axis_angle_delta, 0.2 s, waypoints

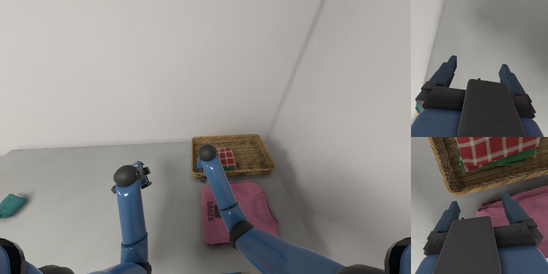R 557 -9 962, 31 0 -95, 0 -100 0, 94. L 503 308 995, 55 15 -82, -70 -45 -55, 94. Base. Head 0 42. Camera 114 0 1600, 74 0 -67, 0 -100 0

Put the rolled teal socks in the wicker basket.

right position: 0.0 0.0 0.0
left position: 0.0 0.0 0.0
base: -0.3 2.4 0.0
